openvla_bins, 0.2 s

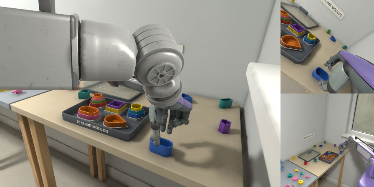R 53 96 407, -4 93 37, 49 -31 82, 42, tips 16 19 122, 24 76 123, 6 76 123, -8 31 78, -18 32 70. Base. Camera 293, 3 -93 -37

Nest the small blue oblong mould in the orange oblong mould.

128 135 132 128 126 127 104 127 130 128 128 124 128 128 126 128 128 128 128 128 128 128 128 128 128
